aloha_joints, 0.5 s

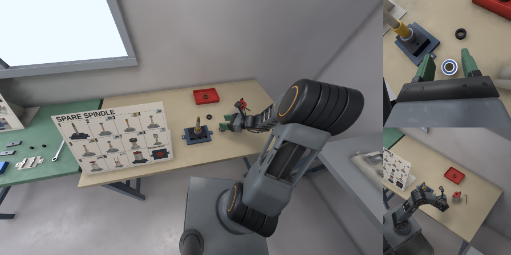R joints 19 25 126 80 61 33, 470 31 74, 37 78 -50, 90 -43 0, 57. Torso joints 465. Base. Head 5 54. Camera 13 173 633, 58 5 -81, 9 -100 0
[0.329, 0.441, 2.201, 1.396, 1.059, 0.580, 0.61, 0.465, 0.000, 0.000, 0.000, 0.090, 0.946]

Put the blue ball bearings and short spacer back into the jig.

[0.329, 0.481, 2.198, 1.417, 1.051, 0.538, 0.61, 0.465, 0.000, 0.000, 0.000, 0.089, 0.945]
